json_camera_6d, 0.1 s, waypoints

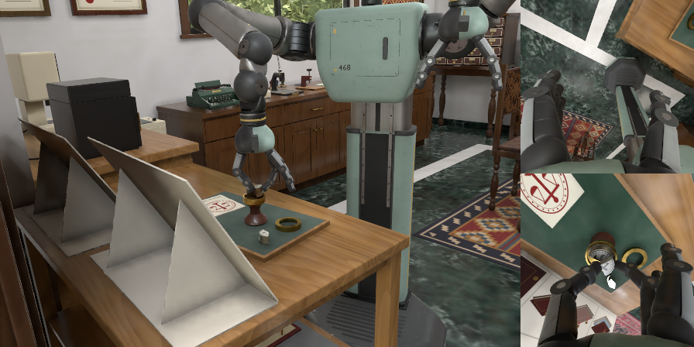R -6 28 1035, 6 95 30, 100 -7 3, 15, tips 0 -16 145, 23 82 144, 0 16 146, -23 78 145. L 415 -193 913, 6 95 30, -89 -9 45, 126, tips 0 76 145, 23 -74 147, 0 -74 147, -23 -74 147. Base. Camera 447, -6 -95 -30
{"right": {"position": [-0.006, 0.028, 1.035], "rotation": [-0.050, -0.299, 0.953, 0.997, -0.074, 0.029], "gripper": 0.015, "thumb": [0.000, -0.016, 0.145], "index": [0.023, 0.082, 0.144], "middle": [0.000, 0.016, 0.146], "ring": [-0.023, 0.078, 0.145]}, "left": {"position": [0.415, -0.193, 0.913], "rotation": [-0.458, 0.296, -0.838, -0.887, -0.092, 0.452], "gripper": 0.126, "thumb": [0.000, 0.076, 0.145], "index": [0.023, -0.074, 0.147], "middle": [0.000, -0.074, 0.147], "ring": [-0.023, -0.074, 0.147]}, "base": [0.000, 0.000, 0.000]}

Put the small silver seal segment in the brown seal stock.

{"right": {"position": [-0.006, 0.035, 1.037], "rotation": [-0.049, -0.299, 0.953, 0.997, -0.073, 0.029], "gripper": 0.001, "thumb": [0.000, -0.011, 0.143], "index": [0.023, 0.082, 0.144], "middle": [0.000, 0.007, 0.143], "ring": [-0.023, 0.078, 0.145]}, "left": {"position": [0.415, -0.193, 0.914], "rotation": [-0.458, 0.295, -0.839, -0.887, -0.092, 0.453], "gripper": 0.126, "thumb": [0.000, 0.076, 0.145], "index": [0.023, -0.074, 0.147], "middle": [0.000, -0.074, 0.147], "ring": [-0.023, -0.074, 0.147]}, "base": [0.000, 0.000, 0.000]}
